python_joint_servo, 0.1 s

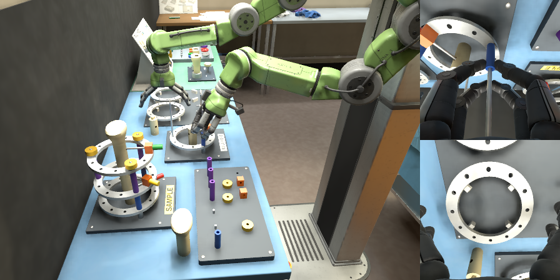R joints 1 34 16 33 25 -99 -150, 624 -232 40, 0 -9 -100, -100 0 0, 126, tips 18 -95 132, 18 95 133, -18 94 134, -18 -96 133. L joints -25 -25 43 81 12 -85 -39, 499 57 81, 50 -1 -87, 1 100 -1, 8, tips 18 12 146, 18 -12 146, -18 -4 146, -18 7 146. Torso joints 819. Base. Camera 524 857 564, -6 -84 -54, -100 8 0
right.servo_j([0.024, 0.586, 0.278, 0.575, 0.442, -1.726, -2.626])
right.gripper.move(0.126)
right.move_thumb(0.018, -0.095, 0.132)
right.move_index(0.018, 0.095, 0.133)
right.move_middle(-0.018, 0.094, 0.134)
right.move_ring(-0.018, -0.096, 0.133)
left.servo_j([-0.439, -0.435, 0.745, 1.418, 0.215, -1.483, -0.689])
left.gripper.move(0.008)
left.move_thumb(0.018, 0.012, 0.146)
left.move_index(0.018, -0.012, 0.146)
left.move_middle(-0.018, -0.004, 0.146)
left.move_ring(-0.018, 0.007, 0.146)
torso.move(0.819)
base.move(0.000, 0.000, 0.000)

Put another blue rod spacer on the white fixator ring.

right.move_thumb(0.018, -0.094, 0.132)
right.move_middle(-0.018, 0.095, 0.133)
left.servo_j([-0.439, -0.435, 0.747, 1.419, 0.216, -1.486, -0.688])
left.gripper.move(0.011)
left.move_thumb(0.018, 0.013, 0.146)
left.move_index(0.018, -0.013, 0.146)
left.move_middle(-0.018, -0.006, 0.146)
left.move_ring(-0.018, 0.008, 0.146)
